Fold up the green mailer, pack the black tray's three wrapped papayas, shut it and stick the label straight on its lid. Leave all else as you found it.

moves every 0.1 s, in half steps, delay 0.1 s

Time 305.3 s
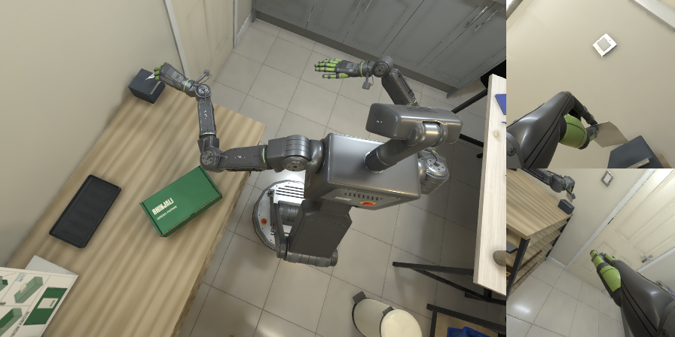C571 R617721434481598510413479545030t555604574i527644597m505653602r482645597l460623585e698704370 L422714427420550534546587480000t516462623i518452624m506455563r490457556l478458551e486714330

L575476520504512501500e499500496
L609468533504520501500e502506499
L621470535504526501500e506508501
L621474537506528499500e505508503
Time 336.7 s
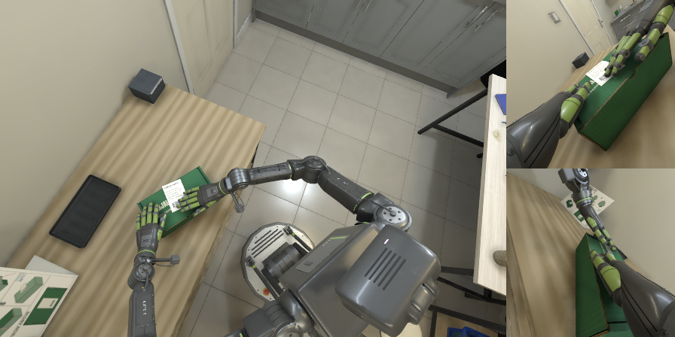C571 R476746292481597484405477477030t555604575i526643597m504655601r483646597l460623585e582713323 L433748267502597524522523405029t556396574i527357597m504346601r482355597l460377585e462667174

R512506503499496494500m499498502r499500498 Lm500503504r500502503
R512506503501496494500m500497503r500499499 Lm500505505
R512506503501496494500m500497504r500501497 Lr500502502
R512506503499496496500r500500497
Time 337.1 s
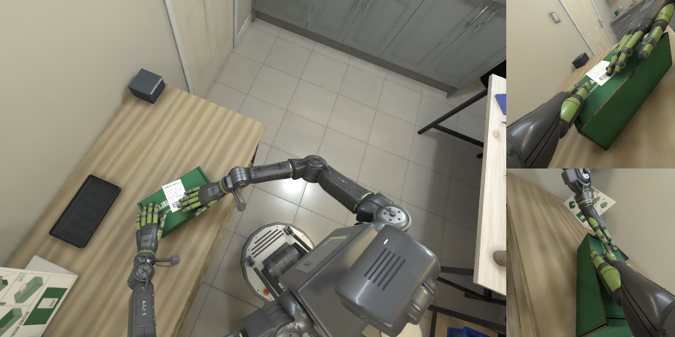C571 R478746293482597484406478474030t555604575i526643597m504655600r482647596l460623585e583713323 L433748267502597524522523405029t556396574i527357597m505346601r483355598l460377585e462667174

R511506505499496496500m500496505r500502495 Lm499505505r500503503
R511504505501496496500m501496504r500502495 Lm499505505r499502501
R510504502501496496500r500498500 L505508497
Rm501495506r500499502 Lr499501500
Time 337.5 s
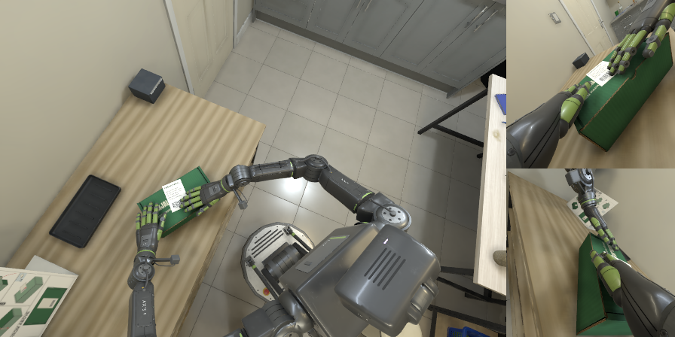C571 R479746294482597483407478472031t555604575i526643597m504656599r482649591l460623585e583713324 L433747267501597524522523405029t556396574i527357597m504347602r482356599l460377585e462667174

Rm501494507r500498504 Lr500501500
Rm501493508r500498504 Lr500501499
Rm501492508r500498503 Lr500501499
R506500501m501492508r500498503 Lr500500498
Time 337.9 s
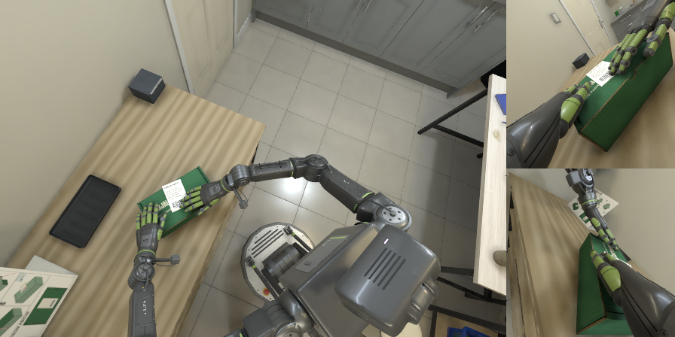C571 R479746294482597483407478471030t555604575i526643597m504655600r482647594l460623585e584713324 L433747267501597524522524405029t556396574i527357597m504347602r482356599l460377585e462667174

R506486501m500493508 L505510497r499499497
R502474500m500493508r500498503 Lr499498496
R489478495500504498500 L505512497m500505505r499498495
R475486492500508498500m500500501 Lr499497494
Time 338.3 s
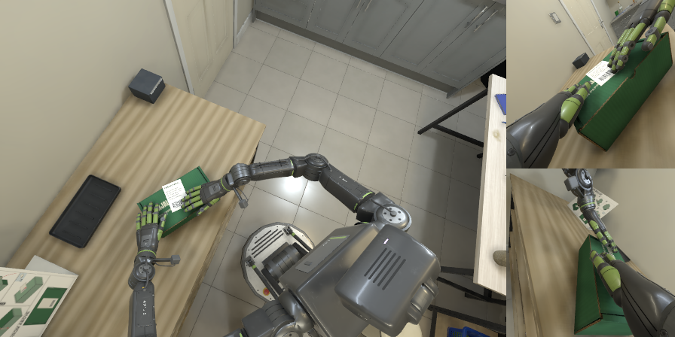C571 R479743294483597483406479472027t555604575i526643597m505648608r482645597l460623585e583712324 L433748267501597524522524405029t556396574i527357597m504346601r482354597l460377585e462667174

R468494488500508498500m500505495 L503510497r500498494
R468496488500508500500m500505494 L502510499m500506507r500500499
R481504493m500500499 Lm500506507r500500501
R494510499m500499500 Lm500508510r500501504
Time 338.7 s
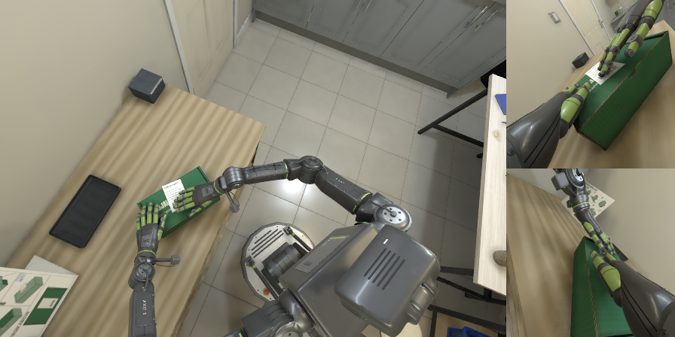C571 R472742291483597484405480477028t555604575i526643597m505650606r482644598l460623585e577710321 L433749267502597525522524405031t556396574i527356596m505344598r482352592l460377585e462668174

R501518502m500504495 Lm499507508
R504524501500502500500 Lm499508509r500501502
R504530499m499505494 L504508499m499509510r501504505
R502532499499500498500m498502496 Lr501504505
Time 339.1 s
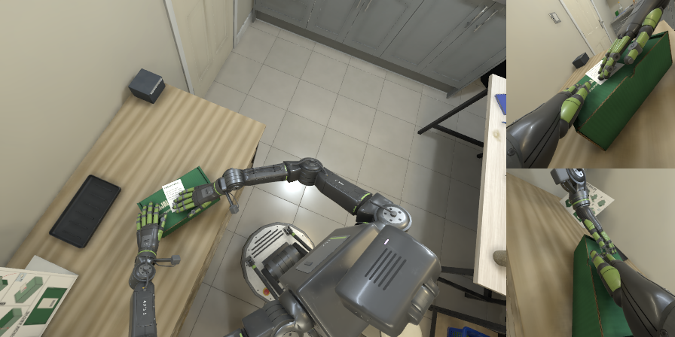C571 R472746291481597484405478478030t555604575i526643597m506654602r482646596l460623585e577712320 L434748267501597525522524405030t556396574i527356596m504344599r481353594l460377585e462668174

R502530500m498497502 Lm500509510r501503504
R504526501m497497502r500498503 Lm500510511r501503504
Rm497496503 Lr501503503
Rm497496503r500496505 Lm501510511r502502502
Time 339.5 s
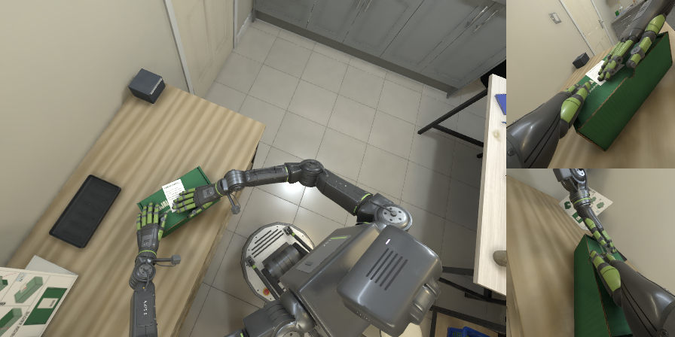C571 R472747291478596483406474478031t555604575i526643597m506656599r482648593l460624584e579714319 L434748267501597525522524406030t556396574i527357597m504345600r482354596l460377585e462668174

R507520504501498488500m497496503r500495506 Lm501511511r502502502
R509520504m497496502r500494507l501498502 Lr501504504
R511520505499496485500m497497501 L502512499493502496500r501505505
R513518505499496487500m497498499 Lm500511511
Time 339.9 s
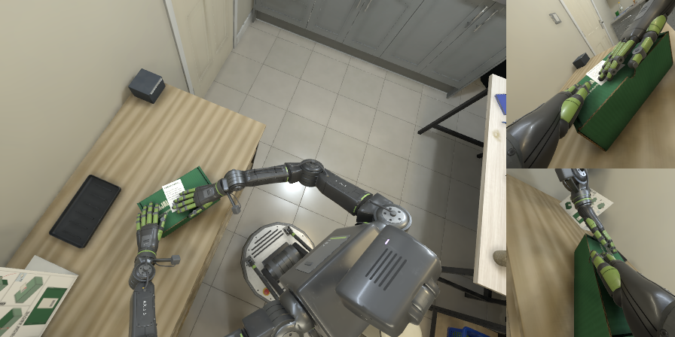C571 R472748291478596483406475476031t555604575i526643596m504657597r482649593l460624583e579714320 L433748267501597525522524406029t556396574i527357597m505346601r483355597l460377585e462668173

R515518506501496488500i500499502m497496503 L505512497r500504505
R516518504499494487500m498497503r500492509l500498503 Lm499511511r500505505
R517516506498494489500i501499502m499497504
R517518506498496489500i501499501m500497505r501491510l500497504 Lr499504504
